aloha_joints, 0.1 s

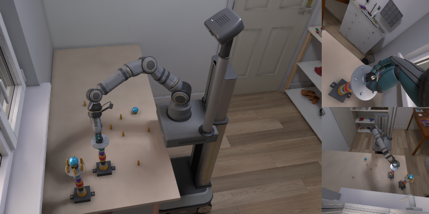R joints 21 43 53 76 0 58 -67, 521 204 278, 0 -1 -100, 10 100 -1, 23, tips 13 21 104, 20 57 105, 6 57 105. Torso joints 574. Base. Camera 467 1190 1453, -17 -69 -70, -98 19 5
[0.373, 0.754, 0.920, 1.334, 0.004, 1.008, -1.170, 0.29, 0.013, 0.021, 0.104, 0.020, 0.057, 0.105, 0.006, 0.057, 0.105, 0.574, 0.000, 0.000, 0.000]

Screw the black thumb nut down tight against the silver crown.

[0.302, 0.436, 0.729, 1.666, 0.040, 0.574, -0.561, 0.11, 0.015, 0.036, 0.100, 0.019, 0.051, 0.103, 0.005, 0.050, 0.102, 0.574, 0.000, 0.000, 0.000]
